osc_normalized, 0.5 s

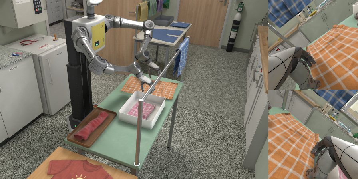R 655 -145 865, 2 0 -100, 99 10 2, 52, tips 13 17 134, 24 85 136, 7 85 135, -12 85 131. L 631 103 865, 2 0 -100, -100 -9 -2, 52, tips 13 -17 134, 25 -85 135, 7 -85 135, -12 -86 131. Base. Camera 1168 -1698 1847, -32 80 -51, 92 40 4

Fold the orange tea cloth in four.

[0.006, -0.006, -0.176, 0.000, 0.000, 0.000, -0.01, 0.000, 0.000, 0.000, 0.000, 0.000, 0.000, 0.000, 0.000, 0.000, 0.000, 0.000, 0.000, -0.001, 0.002, -0.173, 0.000, 0.000, 0.000, 0.00, 0.000, 0.000, 0.000, 0.000, 0.000, 0.000, 0.000, 0.000, 0.000, 0.000, 0.000, 0.000, 0.000, 0.000, 0.000]
